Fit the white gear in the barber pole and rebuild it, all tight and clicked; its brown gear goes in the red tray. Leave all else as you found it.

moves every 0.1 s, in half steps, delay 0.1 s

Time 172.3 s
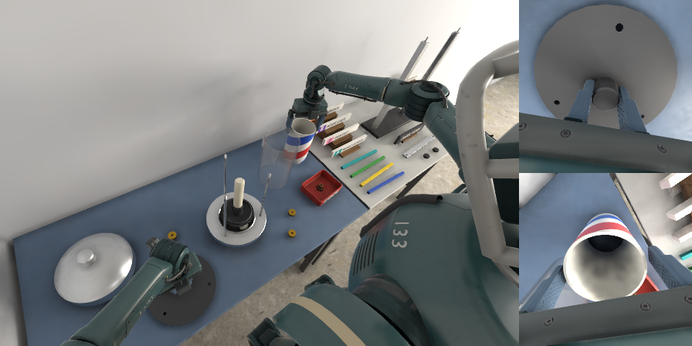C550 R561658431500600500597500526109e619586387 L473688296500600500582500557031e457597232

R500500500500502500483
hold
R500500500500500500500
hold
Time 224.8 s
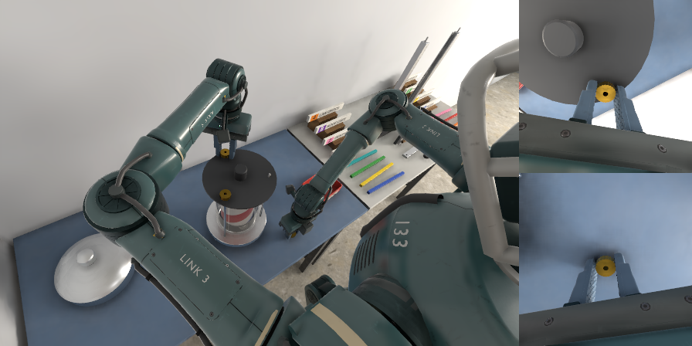C550 R552691340500600500582500557025e596590381 L495624361500600500408500540024e469577290

L500502498498612500500
L500502498499612502500
L500502498500612500500
L500502498500612500500
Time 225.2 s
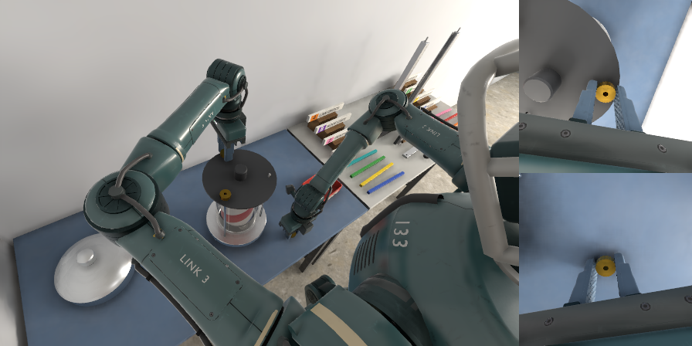C550 R552691340500600500582500557025e596590381 L495624361500600500459500591024e469577290

L500502498498610500500
L500502498498610500500
L500502498500612500500
L500502498500612502500
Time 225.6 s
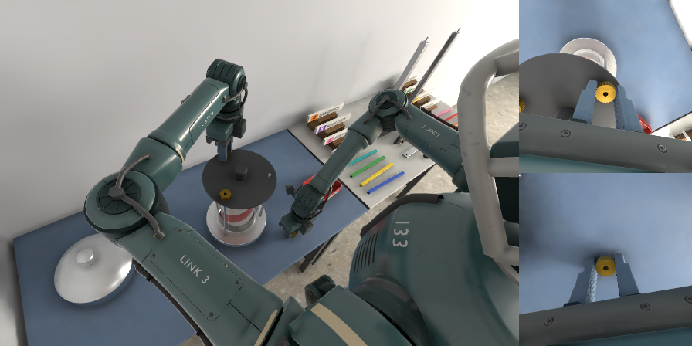C550 R552691340500600500582500557025e596590381 L495624361500600500550500586024e469578290

L500502498500610502500
L500502498498610500500
L500502498498604500500
L500502498498564500500
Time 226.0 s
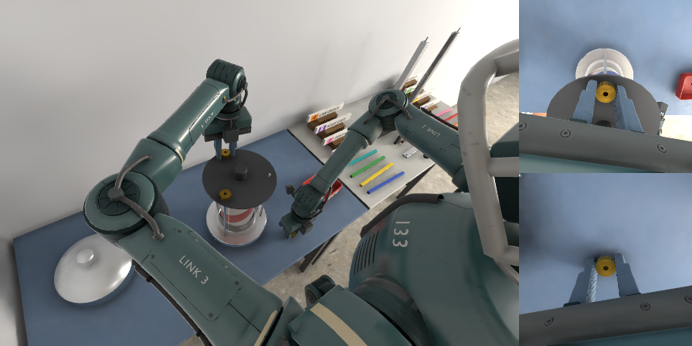C550 R552691340500600500582500557025e596590381 L495624361500600500595500530024e469578290

L500502498498522500500
hold
hold
L500500500500500500500
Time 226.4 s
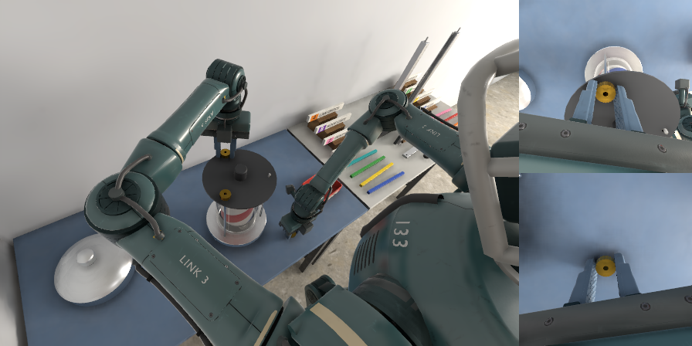C550 R552691340500600500582500557025e596590381 L495624361501600500600499501024e469578290

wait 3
L500500500500500500510
L500500500500500500509
hold
hold
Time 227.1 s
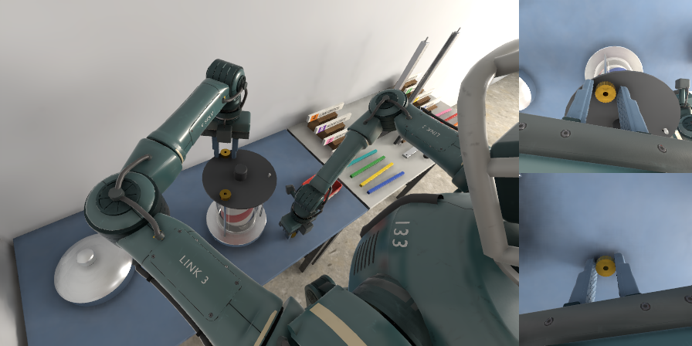C550 R552691340500600500582500557025e596590381 L495625361501600500600499501033e469578290

L500500500500496500500
L500500500500458500500
L500502498500412500500
L500502498500390500500
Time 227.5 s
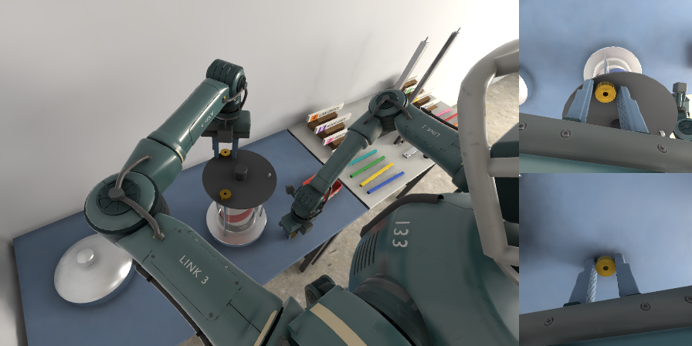C550 R552691340500600500582500557025e596590381 L495625361500600500599500514033e469578290

L498500500500384500500
L500500500500382500500
L500500500500382500500
L500500500500384500500
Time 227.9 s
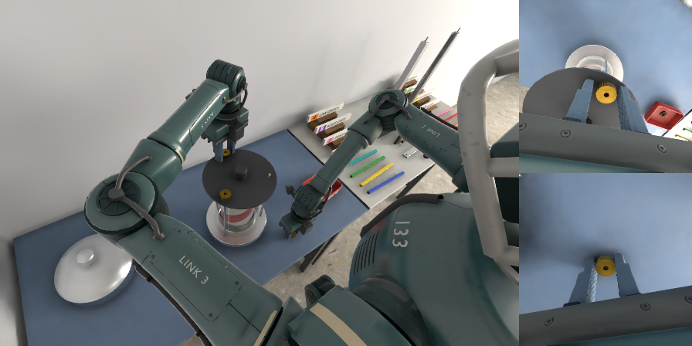C550 R552691340500600500582500557025e596590381 L495625361500600500544500590033e469578290

L500500500500384500500
L500500500502382500500
L500500500502382500500
L500500500500384500500
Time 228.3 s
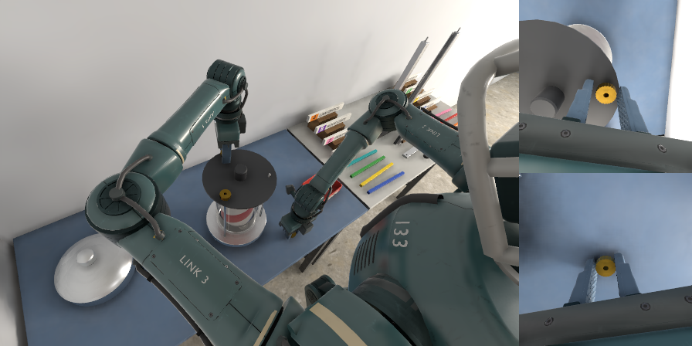C550 R552691340500600500582500557025e596590381 L495625361500600500457500591033e469578290

L500500500500384500500
L500500500500382500500
L500500500502382500500
L500500500502384500500e500492500
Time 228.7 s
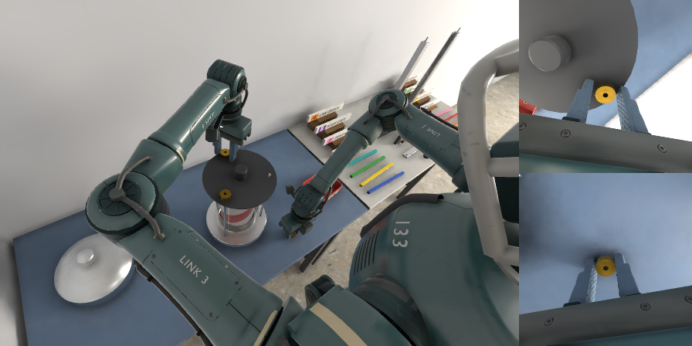C550 R552691340500600500582500557025e596590381 L495625361500600500403500524033e469578291

L500500500500384500500
L500498500500382498500
L500500500502382500500
L500500500500382500500
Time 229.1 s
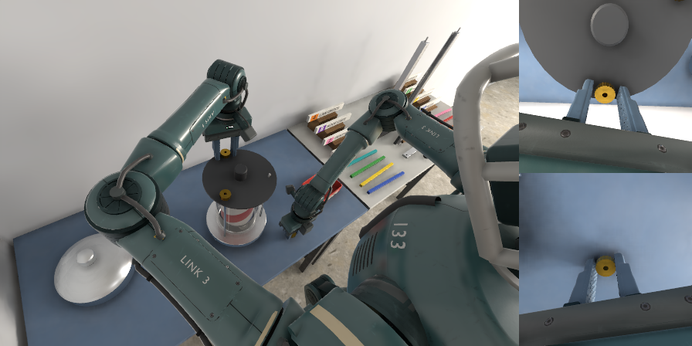C550 R552691340500600500582500557025e596591381 L495625361500600500414500449033e469577290

L500500500500384500500
L500500500500384500500
L500500500500386500487
L500500500500422500500
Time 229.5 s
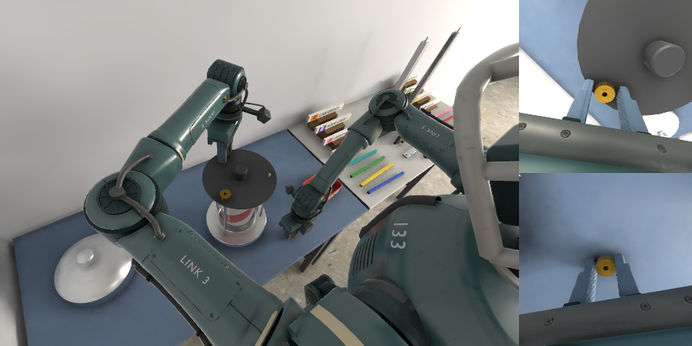C550 R552691340500600500582500557025e596591381 L495625361500600500497500400033e470577290

L500500500500470500500
L500500498500494500500
L500500498500502500500
L500500498500540500495
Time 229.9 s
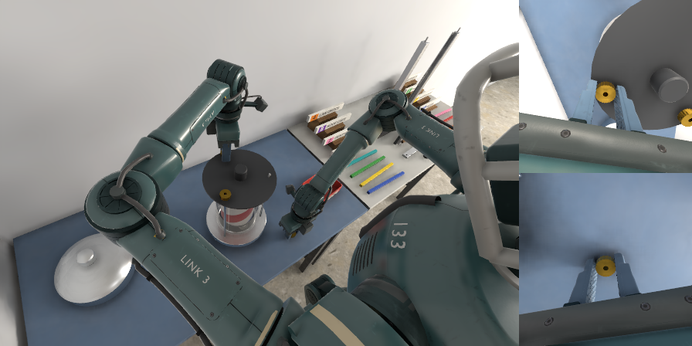C550 R552691340500600500582500557025e596591381 L495625361500600500521500402024e470577290

L500500498500588500500
L500500498500614500500
L500500498500620500500
L500500498500620500500
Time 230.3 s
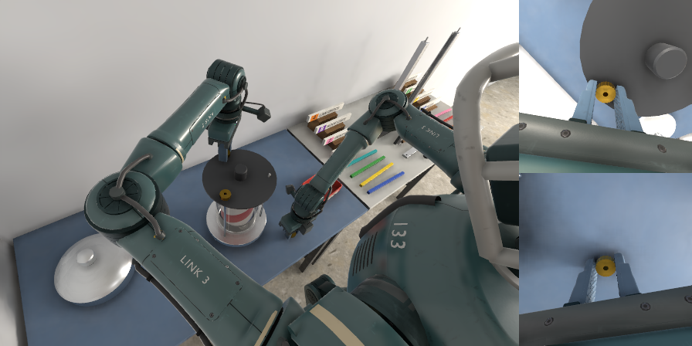C550 R552691340500600500582500557025e596591381 L495625361500600500458500409024e469578290

L500500498498620500500
L500500498498620500500
L500500498500620500500
L500500498500620502500
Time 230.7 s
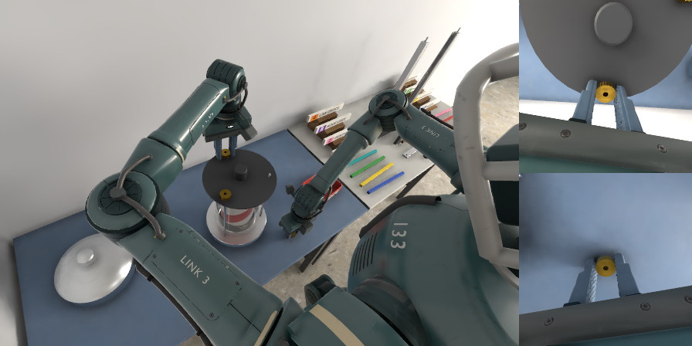C550 R552691340500600500582500557025e596591381 L495625361500600500403500477024e470578291

L500500498500618502500
L500500498498618500500
L500500498498618500500
L500500498500618500500
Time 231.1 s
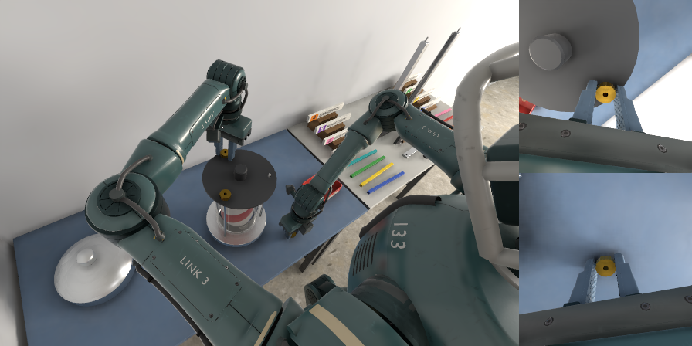C550 R552691340500600500582500557025e596591381 L495625361500600500422500562024e470578291

L500500498500618500500
L500500498498618500500
L500500498499618502500
L500500498500618500500
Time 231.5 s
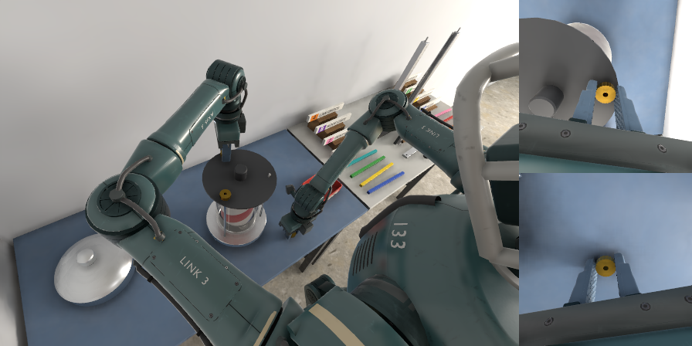C550 R552691340500600500582500557025e596591381 L495625361500600500499500600024e470579291

L500500498500618500500
L500500498498616500500
L500500498498616500500e500490498
L500500498500618500500
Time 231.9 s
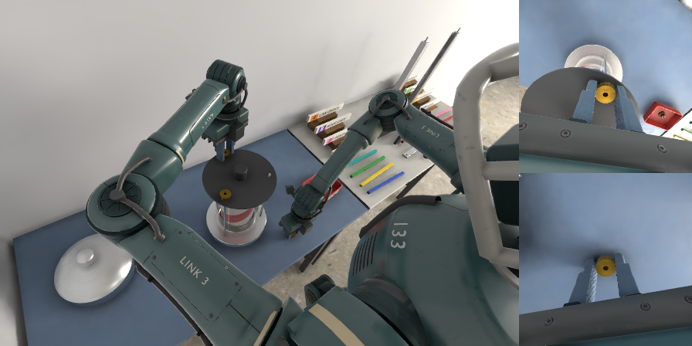C550 R552691340500600500582500557025e596591381 L495625361500600500577500563024e469578290

L500500498500616502500
L500500498500578502500
L500500498498530500500
hold
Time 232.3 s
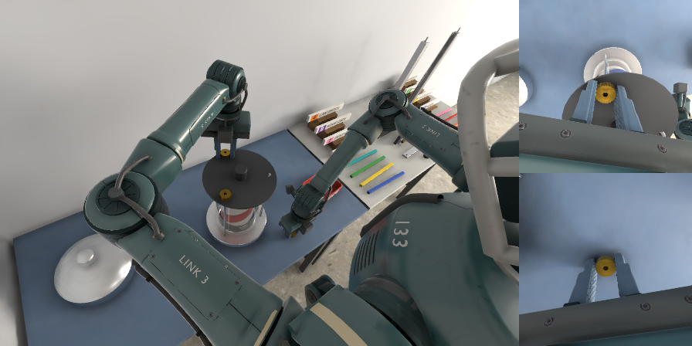C550 R552691340500600500582500557025e596590381 L495625361500600501600500500024e469578290

hold
L500500498500498500510
L500500498500498500509
hold
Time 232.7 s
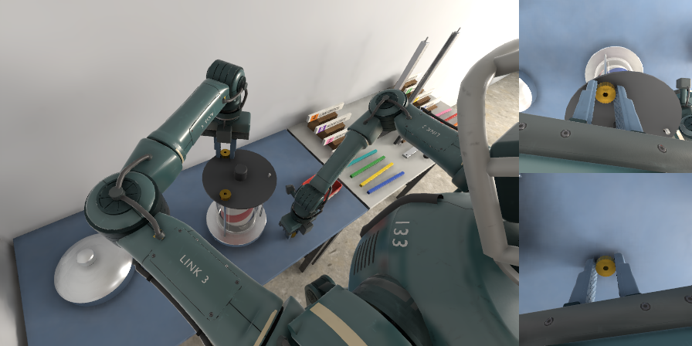C550 R552691340500600500582500557025e596590381 L495625361500600500600500500028e469578290

L500500500
L500500500500498500500
L500500500500460500500
L500500500500412500500
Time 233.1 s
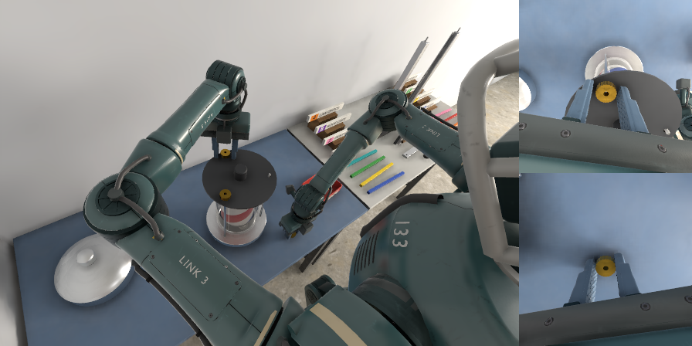C550 R552691340500600500582500557025e596590381 L495625361500600500599500512033e469578290

L500500500500388500500
L500500500500384500500
L500500500500384500500
L500500500500382500500
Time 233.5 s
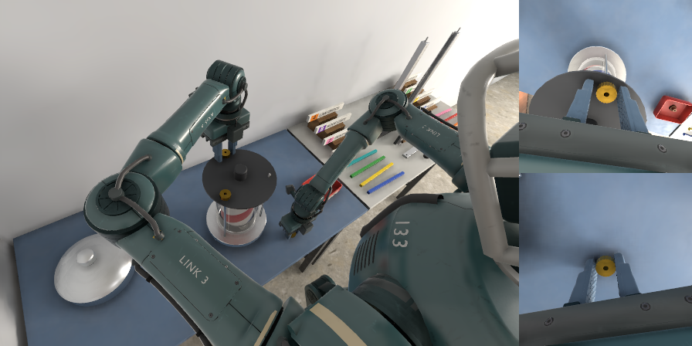C550 R552691340500600500582500557025e596590381 L495625361500600500555500584033e469578290

L500500500500382500500
L500500500502382500500
L500500500502382500500
L500500500500382500500
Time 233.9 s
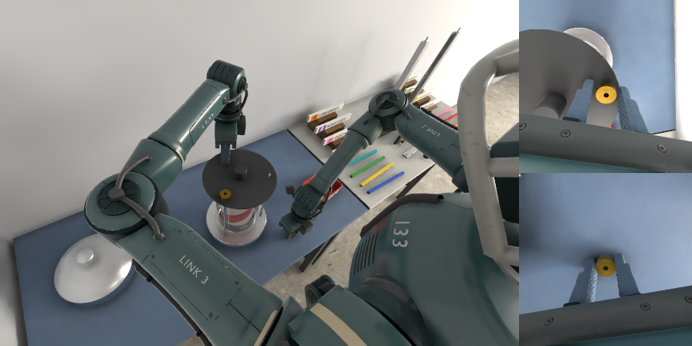C550 R552691340500600500582500557025e596590381 L495625361500600500469500595033e469578290

L500500500500382498500
L500500500502382500500
L500500500500384500500
L500500500500384500500
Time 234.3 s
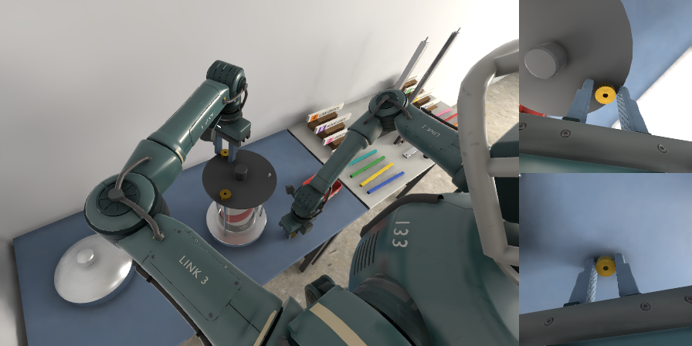C550 R552691340500600500582500557025e596590381 L495625361500600500406500535033e469578290

L500500500500382500500
L500500500500382500500
L500500500500382500500
L500500500502382500500
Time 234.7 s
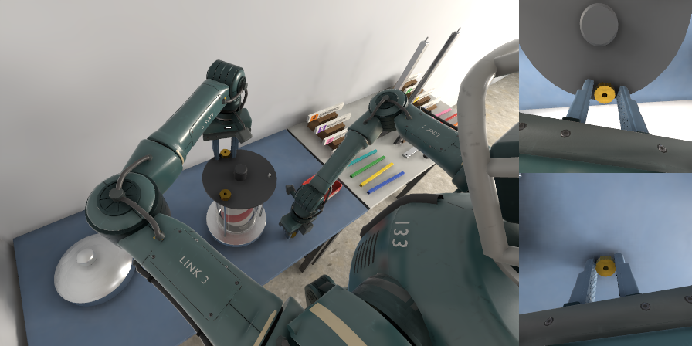C550 R552691340500600500582500557025e596590381 L495625361500600500414500449033e469578291

L500500500502382500500e500492500
L500500500500382500500
L500498500500384500500
L500498500500386500487
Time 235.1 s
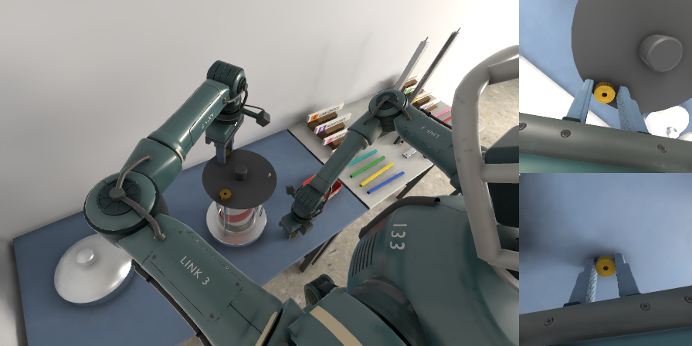C550 R552691339500600500582500557025e596591381 L495625361500600500475500403033e469577290

L500500500500422500500
L500500500500470500500
hold
L500500498500504498500
